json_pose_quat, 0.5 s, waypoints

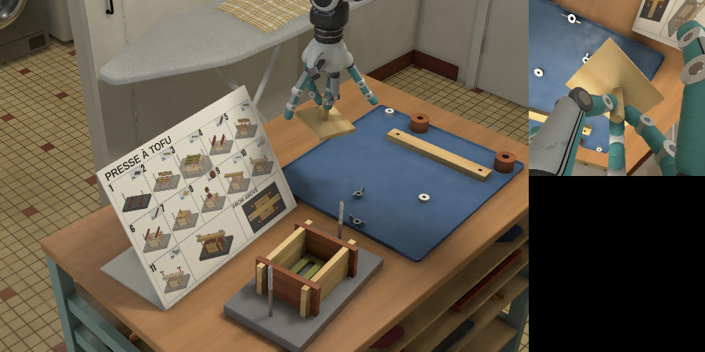R 725 77 246, 0 -1 -100, 78 -63 1, 10, tips 0 -12 145, 93 -30 143, 8 11 146, -8 11 146, -97 -32 142. Base. Camera 15 1333 1086, 46 -67 -59, -82 -57 -1
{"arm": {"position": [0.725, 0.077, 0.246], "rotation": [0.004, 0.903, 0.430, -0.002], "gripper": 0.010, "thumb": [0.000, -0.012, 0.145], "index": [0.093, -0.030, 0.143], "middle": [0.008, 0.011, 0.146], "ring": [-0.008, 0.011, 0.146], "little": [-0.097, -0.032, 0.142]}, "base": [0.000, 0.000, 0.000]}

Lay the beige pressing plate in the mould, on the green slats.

{"arm": {"position": [0.640, 0.199, 0.245], "rotation": [0.003, 0.978, 0.208, -0.003], "gripper": 0.000, "thumb": [0.000, 0.008, 0.131], "index": [0.089, -0.029, 0.145], "middle": [-0.004, -0.005, 0.133], "ring": [0.004, -0.005, 0.133], "little": [-0.100, -0.032, 0.140]}}
